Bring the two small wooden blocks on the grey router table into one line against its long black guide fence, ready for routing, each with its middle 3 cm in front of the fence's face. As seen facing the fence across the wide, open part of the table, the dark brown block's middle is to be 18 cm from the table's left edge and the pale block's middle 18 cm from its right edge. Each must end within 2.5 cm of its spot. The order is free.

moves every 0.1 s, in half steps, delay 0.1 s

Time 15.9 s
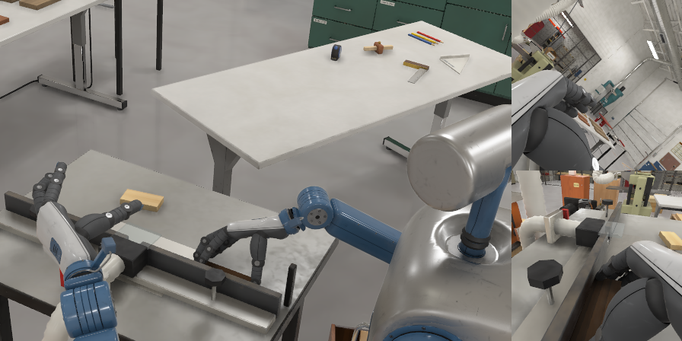C532 R503785583468584456411489545136t519488676i529640679m505654677r481653671l460644647e651784600 L436694534530496595593522471136t521515675i530352677m506351678r482350673l460353646e489778395

R499504490t500517504m502488502r502491502
R501502492t500506502i500500501m501496501r501497501
R501498494t501500500i500501500m500501500r500501500
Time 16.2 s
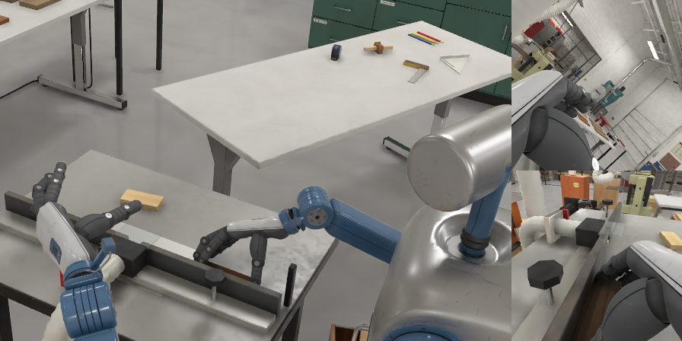C532 R502785583468584456411489545136t519488676i529640679m505654677r481653671l460644647e651785600 L436694534530496595593522471136t521515675i530352677m506351678r482350673l460353646e489778395

R501498494l500501500
Rt501501500i500501499m500501499r500501499l500501499
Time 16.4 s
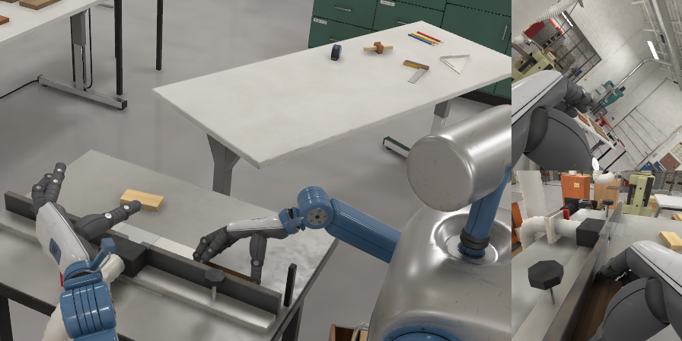C532 R502785583468584456411489544136t518486675i529641679m505655677r481654671l460644647e651784600 L436694534530496595593522472136t521515675i530352677m506351678r482350673l460353646e489778395

Rt501501501r500501499l500502499 L502496496
Rt501499500i501507498m500503498r500503498l500504498
